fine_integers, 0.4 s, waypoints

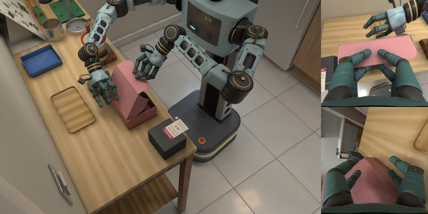R 633 -36 108, 21 79 -57, 26 -61 -75, 65, tips 18 -41 131, 19 41 131, -19 41 131, -19 -41 131. L 486 6 197, 67 -23 -71, -32 -95 0, 13, tips 18 15 132, 19 -15 132, -19 -14 131, -19 14 131. Base. Camera 940 683 1070, -38 -46 -81, -75 66 -2
63277,-3628,10785,-21999,-1775,-3808,6496,1840,-4063,13101,1857,4053,13086,-1857,4094,13130,-1857,-4093,13113,48578,606,19698,27560,-4563,11383,1321,1835,1461,13160,1857,-1480,13164,-1857,-1395,13078,-1857,1411,13107,0,0,0

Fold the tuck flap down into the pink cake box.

62958,-3081,9785,-21992,-1766,-3814,6475,1840,-4044,13173,1857,4051,13153,-1857,4174,13114,-1857,-4123,13113,48550,593,19717,27570,-4568,11359,1169,1839,1380,13162,1857,-1380,13064,-1857,-1447,13088,-1857,1420,13103,0,-16,3
